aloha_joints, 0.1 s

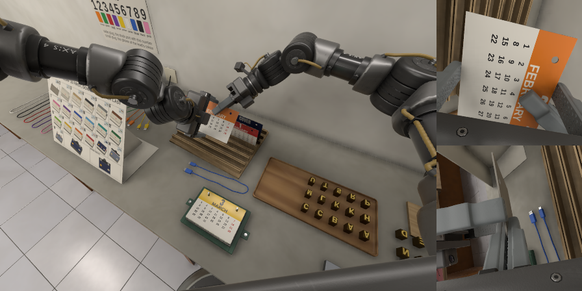R joints 91 31 -89 84 -47 35 -60, 588 -55 211, -10 80 -59, 56 -44 -70, 1. L joints 111 13 -114 112 -40 -27 55, 577 -25 194, 56 -45 -70, 55 -43 72, 104. Torso joints 742. Base. Head -6 50. Camera 127 -9 584, 64 -7 -76, -11 -99 0
[1.929, 0.227, -1.985, 1.950, -0.705, -0.477, 0.968, 0.95, 1.581, 0.550, -1.549, 1.468, -0.816, 0.605, -1.046, 0.01, 0.742, 0.000, 0.000, 0.000, -0.110, 0.866]

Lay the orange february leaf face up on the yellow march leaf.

[1.928, 0.227, -1.985, 1.949, -0.705, -0.476, 0.967, 0.89, 1.581, 0.549, -1.549, 1.466, -0.816, 0.606, -1.047, 0.18, 0.742, 0.000, 0.000, 0.000, -0.111, 0.866]
